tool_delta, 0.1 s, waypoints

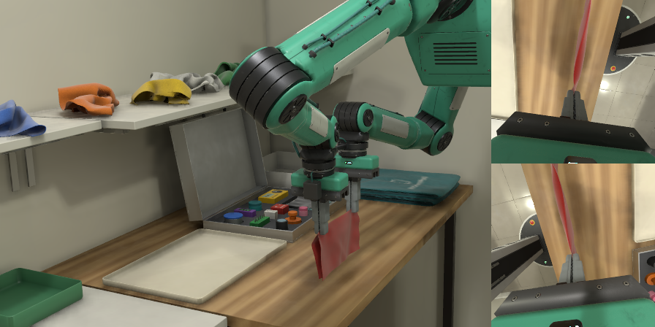R 229 451 1541, -2 100 -7, -85 2 53, 2. L 141 450 1392, 3 100 7, 85 1 -52, 2. Base. Camera 585, -1 21 98, 100 4 0

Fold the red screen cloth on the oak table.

R479497499499499500498 L520503501498500500498 B500500500
